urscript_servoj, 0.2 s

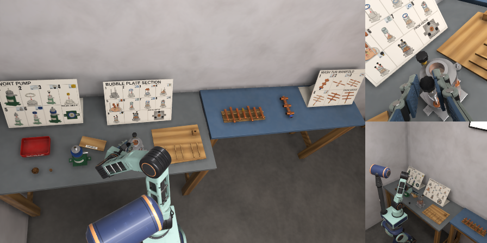R joints 1 21 46 136 93 -64 144, 457 90 202, 65 -44 -62, -56 -83 0, 25. Torso joints 354. Base. Camera -142 161 1598, 44 -25 -86, -20 -96 18
servoj([0.0137, 0.3630, 0.8003, 2.3754, 1.6241, -1.1133, 2.5185])
rq_move(208)
set_torso([0.354])
set_base([0.000, 0.000, 0.0000])

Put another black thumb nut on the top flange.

servoj([0.0053, 0.3830, 0.7920, 2.3781, 1.6060, -1.1202, 2.5392])
rq_move(226)
set_base([0.000, 0.000, 0.0001])
